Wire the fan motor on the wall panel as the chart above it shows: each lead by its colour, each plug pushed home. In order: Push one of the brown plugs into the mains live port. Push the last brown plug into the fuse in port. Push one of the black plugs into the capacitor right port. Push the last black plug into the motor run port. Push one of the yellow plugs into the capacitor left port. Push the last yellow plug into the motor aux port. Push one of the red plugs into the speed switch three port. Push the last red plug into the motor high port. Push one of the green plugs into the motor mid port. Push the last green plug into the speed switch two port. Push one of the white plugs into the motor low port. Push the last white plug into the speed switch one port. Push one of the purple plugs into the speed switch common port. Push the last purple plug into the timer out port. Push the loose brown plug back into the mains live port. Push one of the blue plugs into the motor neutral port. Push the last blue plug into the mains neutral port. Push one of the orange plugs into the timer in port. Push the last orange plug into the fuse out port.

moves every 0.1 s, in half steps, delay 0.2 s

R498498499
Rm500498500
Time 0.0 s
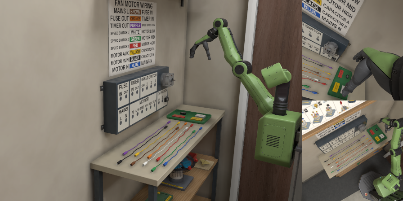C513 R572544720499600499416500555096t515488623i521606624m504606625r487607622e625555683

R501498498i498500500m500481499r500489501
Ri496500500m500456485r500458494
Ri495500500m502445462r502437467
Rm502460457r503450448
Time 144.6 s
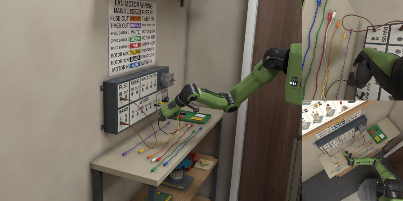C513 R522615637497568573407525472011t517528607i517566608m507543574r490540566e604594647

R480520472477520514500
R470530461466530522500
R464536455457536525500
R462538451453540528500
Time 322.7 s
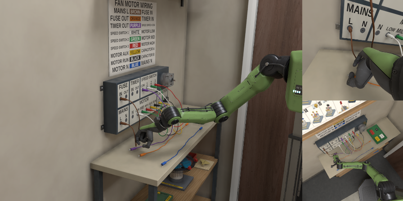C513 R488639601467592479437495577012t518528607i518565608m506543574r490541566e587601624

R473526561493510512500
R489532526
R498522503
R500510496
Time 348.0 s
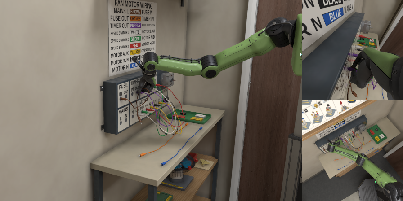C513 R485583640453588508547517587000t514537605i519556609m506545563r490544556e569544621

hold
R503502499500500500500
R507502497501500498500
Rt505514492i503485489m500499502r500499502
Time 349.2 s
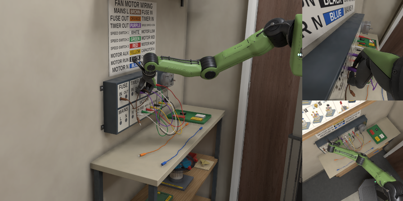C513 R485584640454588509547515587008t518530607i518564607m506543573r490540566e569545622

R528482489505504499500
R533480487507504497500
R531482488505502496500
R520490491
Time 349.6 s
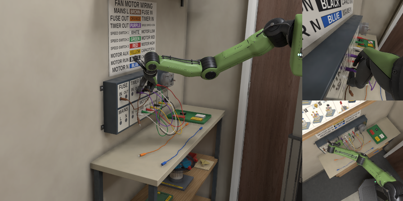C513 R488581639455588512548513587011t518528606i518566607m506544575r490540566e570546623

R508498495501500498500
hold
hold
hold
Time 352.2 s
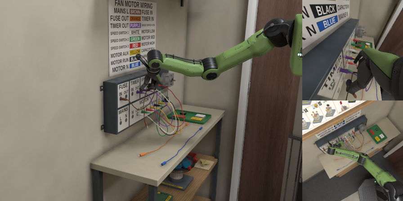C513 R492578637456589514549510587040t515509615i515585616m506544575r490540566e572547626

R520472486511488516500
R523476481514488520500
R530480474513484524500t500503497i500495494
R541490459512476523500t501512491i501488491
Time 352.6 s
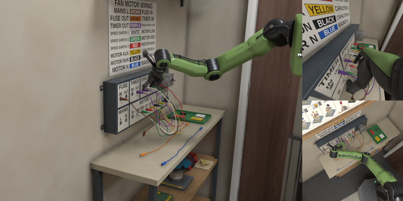C513 R495573636447583518542507591040t515509615i515585616m506544575r490540566e576549631

R549500446511468513500t502512492i502489493
R536514440511458493500t501509495i501491497
R513528440516450473500t501507498i501494499
R497536440518448459500t501507500i501495500
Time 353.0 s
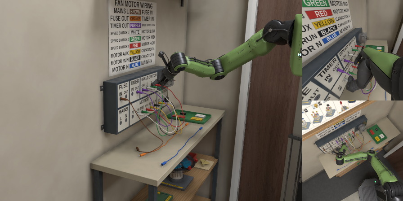C513 R503569629432572514524504597025t516519608i516574608m506544575r490540566e585550642

R490538438520450456500t500501500i500498499m500500499
R488532442519452457500t500504498i501491497m500500497r500500498
R491526445519454457500t500501500i500498500m499500500r501500500
R491518448518458455500t500501500m500500501r500500501
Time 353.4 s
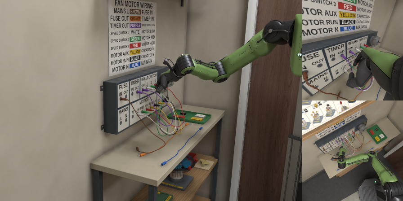C513 R505577617454589501482490598015t517526607i517567607m506544574r490540566e586555638

R491514453518460455500t501506498i501495498m500500499r500500499
R486520457517460452500t500501500i500501500m500500501r499500500
R484528465515460448500m500500501
R489524475513464447500t500497501i499504502r500500501
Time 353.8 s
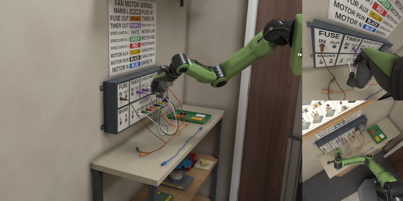C513 R505580609486599503449490585007t518531605i518562606m506544573r490540565e581557627

R498516487513464447500
R501502494514458453500
R502494497515450460500
R515502498519444469500
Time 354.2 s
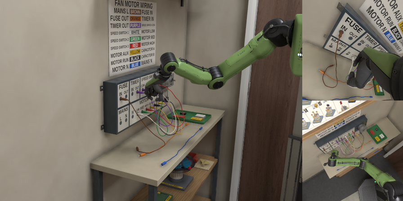C513 R505584607519598511429506570011t517529606i517566608m506544574r490540566e576556618

R527518498520442475500
R523538500521440477500
R508556498519440476500
R491582492514440473500
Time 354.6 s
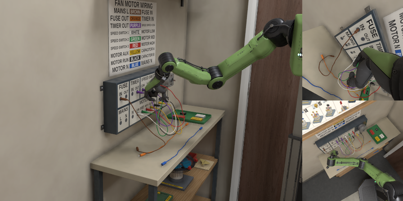C513 R509585609534588535410519539011t518528606i517566608m506544574r490540566e577557618

R473604486510440471500
R454608472503444479500
R442600461496454488500
R444580464488480500500
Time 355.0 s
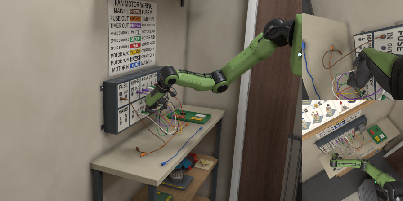C513 R508600611529576558407536500012t517528606i517566608m506544574r490540566e581562617

R456558480486504512500
R470528510493512512500
R485508537502508508500
R491496546507504504500
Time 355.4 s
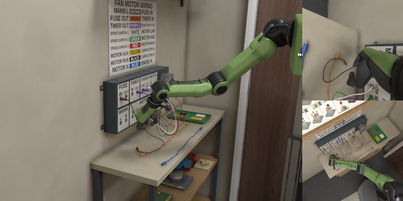C513 R497617607521579557409537481012t517528606i517566608m506544575r490540566e578561608

R495498539508502502500
R497500521
hold
hold
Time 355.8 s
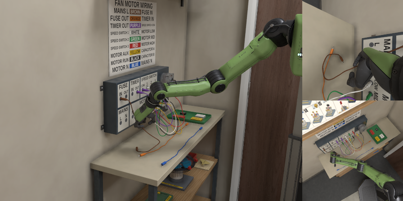C513 R495618617520578559407535486012t517528606i517566608m506544574r490540566e577560612

hold
R500500496
hold
R497502493
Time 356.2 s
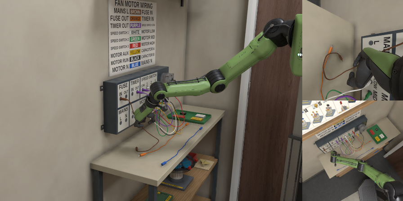C513 R495618618520578559407535486012t517528606i517566608m506544574r490540566e578559612

hold
hold
R501502494
hold
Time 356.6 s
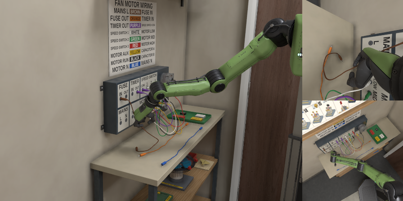C513 R494618618520578559407535486012t517528606i517566608m506544574r490540566e577559612

R502502492
R508502475498500499500
R516502458497500498500
R524504449497500498500
R526504448497500498500
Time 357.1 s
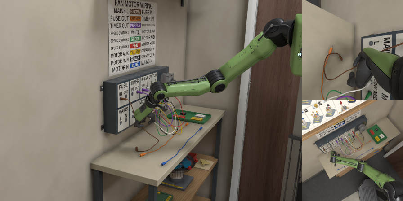C513 R495618616520578559407535486012t517528606i517566608m506544574r490540566e578560612

R527492451
R529472459500498500500
R528442473504498505500
R527416486507500509500
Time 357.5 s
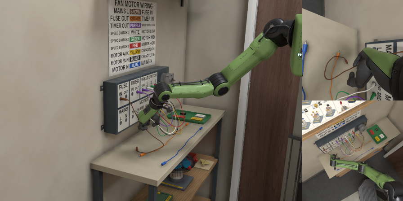C513 R500617607521580556408536484012t517528606i517566608m506544574r490540566e581563611

R525400497509500512500
R521396503511500513500
R512396512512500514500
R500402519511502516500
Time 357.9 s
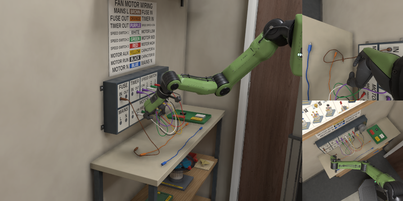C513 R507597606514578561406529484012t517528606i517566608m506544574r490540566e584563620

R488420523511504513500
R482444522508504510500
R485470510506504506500
hold
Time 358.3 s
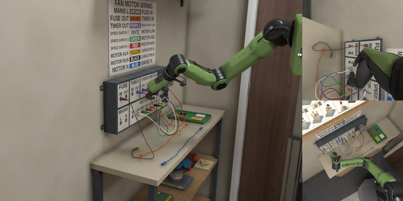C513 R506578612507575566403520487012t517528606i517566608m506544574r490540566e581557627

hold
hold
hold
hold
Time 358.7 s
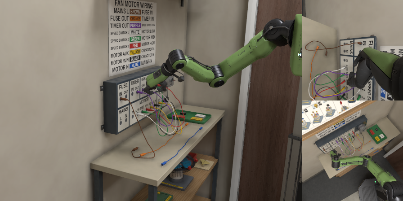C513 R505575614506574567402518489012t517528606i517566608m506544574r490540566e580556627

B500500505
B500500518
B500500536
B500500552
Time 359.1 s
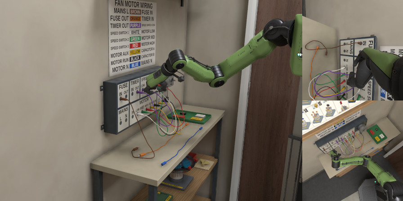C513 R505575613506574567402518488012t517528606i517566608m506544574r490540566e580556627

R499502483 B500500561
R499502483500500500500 B500500563
B500500557
B500500545
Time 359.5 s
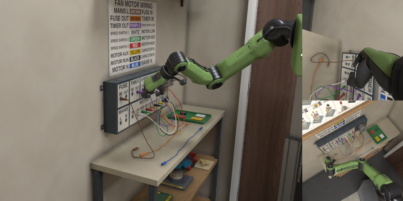C513 R501575589497574567405518475012t517528606i517566608m506544574r490540566e574556613

R501504491 B500500529
hold
R481516493501500498500
R483514494
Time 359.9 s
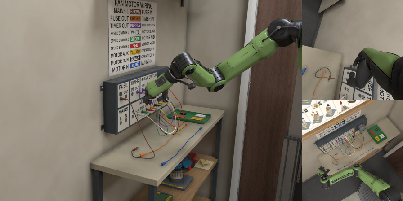C513 R503573564487574566409518462012t517528606i517566608m506544574r490540566e569556597

hold
hold
hold
hold
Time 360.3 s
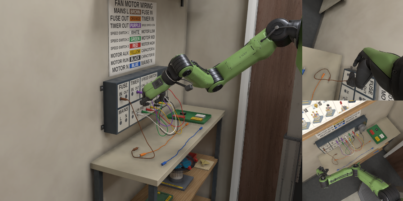C513 R500575565488574566409519462012t517528606i517566608m506544575r490540566e569556597

hold
hold
hold
hold
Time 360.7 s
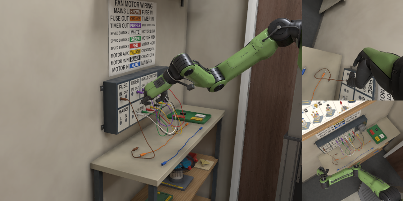C513 R501575565488574566409519462012t517528606i517566608m506544574r490540566e569556597

R500510488e501508503
R497522489e501516503
R496532488e501528503
R496540488e502536501
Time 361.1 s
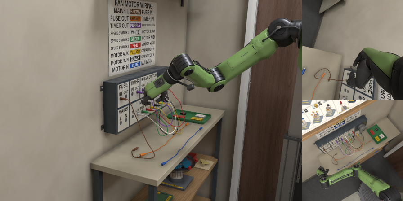C513 R502576565487574566409519462012t517528606i517566608m506544574r490540566e569557597

R498548487e501542503
R500554488e502546504
R500556488e502548504
R497554489e502546504
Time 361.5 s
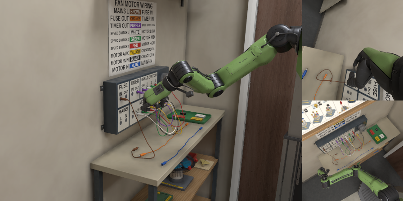C513 R501583564488574566409519462012t517528606i517566608m506544574r490540566e569563597

R496550488e501544503
R497550489e501544503
R498548487e501544503
R498548487e501544503
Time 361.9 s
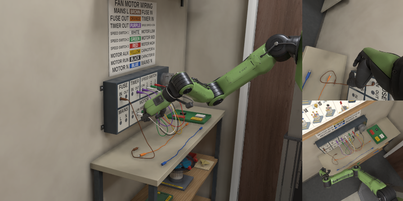C513 R501595564488574566409519462012t517528606i517566608m506544574r490540566e569576597

R497548489e501544503
R499546490e501544503
R499548490e501544503
R497548489e501544503
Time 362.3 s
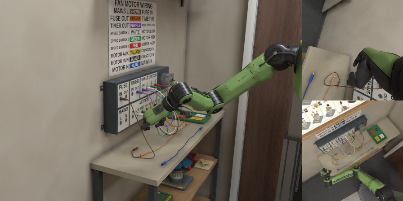C513 R501603564488574566409519462012t517528606i517566608m506544575r490540566e569583597

R497548489e501544503
R497550489e501544503
R499550490e501544503
R499550490e501544503
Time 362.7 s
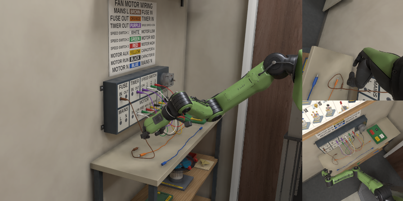C513 R501613564488574566409519462012t517528606i517566608m506544574r490540566e569593597

R499548490e502544501
R497546489e502544501
R497548489e502544501
R497548489e502544501
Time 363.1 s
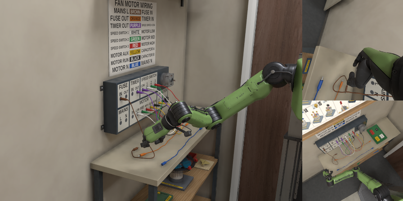C513 R501622564488574566409519462012t517528606i517566608m506544574r490540566e569602597

R499546490e499544502
R499536490e497542501
R499526490e497528501
R499516490e500514500
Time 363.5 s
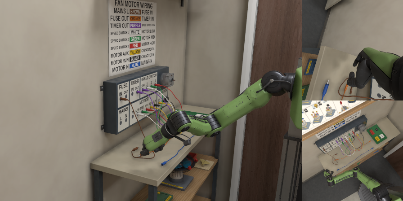C513 R501632564488574566409519462012t517528606i517566608m506544574r490540566e569612597

hold
hold
hold
hold
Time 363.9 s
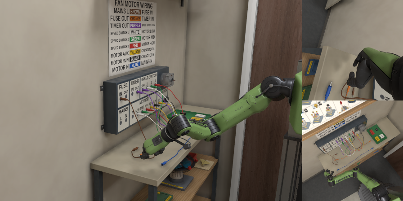C513 R501634564488574566409519462012t517528606i517566608m506544574r490540566e569616597

R491520495497508498500
R485532505496516500500
R473530545501520505500
R465522586513520510500
R460514609520518514500
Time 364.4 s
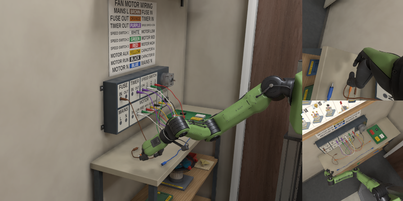C513 R500637565492575565407518467012t517528606i517566608m506544574r490540566e569616597

R458508612520516517500
R456506611520514517500
R458506612519512519500
R459506611518512520500
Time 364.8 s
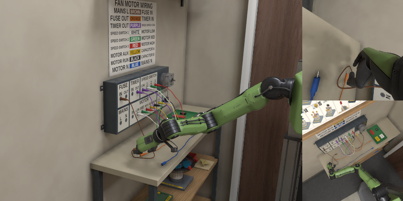C513 R493640589495567574402512482012t517528606i517566608m506544575r490540566e568610610

R462508603514510520500
R471522567506506513500
R484534527499502506500
R492530502
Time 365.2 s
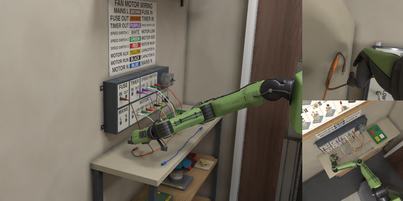C513 R485639615493556582400500491012t518528606i517566608m506544575r490540566e568600623

hold
R495508492500500500500
hold
hold
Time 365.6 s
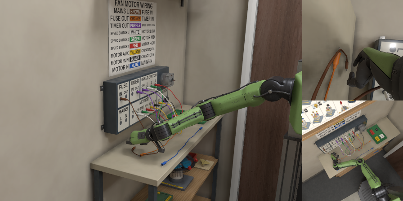C513 R484643619492557582400498492012t518528606i517566608m506544575r490540566e569600624

hold
hold
hold
hold
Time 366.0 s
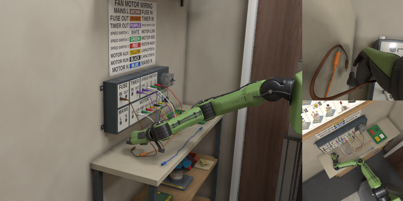C513 R484643619492557582400498492012t518528606i517566608m506544574r490540566e569600624

hold
R478506494491510504500
R465508496481518508500
R471524494483514506500
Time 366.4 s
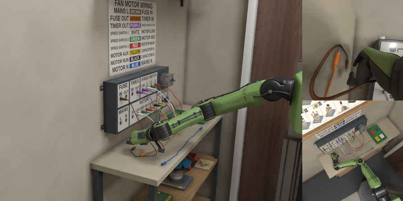C513 R484643619492557582400498492012t518528606i517566608m506544574r490540566e569600624

R485540493490504501500
R494544494494498499500
R496538495496498500500
R494526494
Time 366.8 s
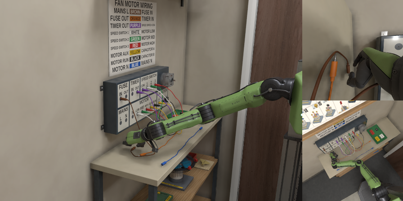C513 R480648619498567574400495501012t518528606i517566608m506544574r490540566e568603619

Rt500504500
Rt501504501
hold
Rt502503501
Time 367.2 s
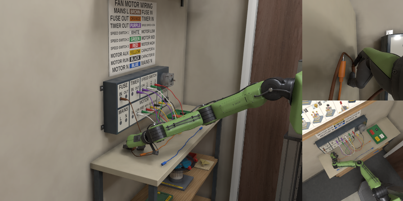C513 R480651619497568573400495501010t516530606i517566608m506544574r490540566e568604619

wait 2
Rt502499499i501498499
Rt502502498i501494498m500500498r500500498
Rt502505497i501492496m500500497r500500497
R494510494501500498500t502507498i501492497m500500497r500500497
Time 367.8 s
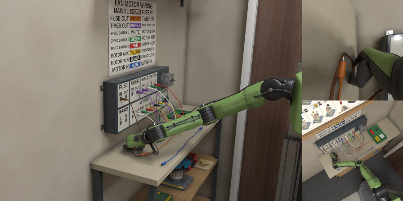C513 R480651619497568573400495500007t516532606i518565607m506544574r490540566e568604619

R494506494i501494498m500500497r500500497
R495486492503502502500t502505499m500500497r500500497
R494460494508504502500t502505498m500500497r500500497
R494442494510504503500t500504499i500497500m500500497r500501497
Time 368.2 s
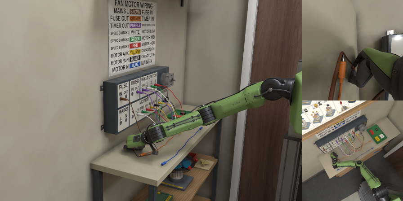C513 R480651619497568573400496500001t517536604i519559605m506544571r490540562e568604618

R495442492510506503500t500501500i500499501m500500497r500501497
R495466492t500501499m500500497
Rt500503499i500498500r500501498
R492504493502500501500i500497499m500501498r500501499
